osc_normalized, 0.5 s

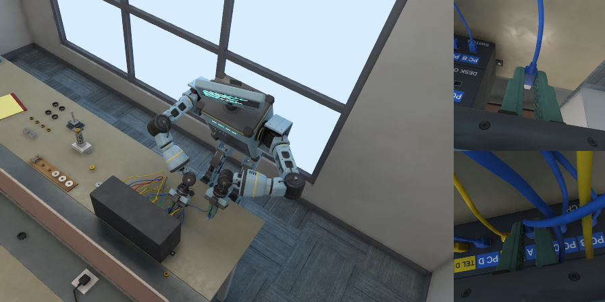R 611 5 55, 72 0 -70, -1 100 0, 13. L 555 207 181, 42 0 -91, 1 100 0, 13. Base. Camera 1344 619 1568, -62 -30 -72, -55 83 12

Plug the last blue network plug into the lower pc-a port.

[0.077, 0.003, -0.015, -0.011, 0.103, -0.014, 0.99, 0.000, 0.000, 0.000, 0.000, 0.000, 0.000, 1.00, 0.000, 0.000, 0.000]
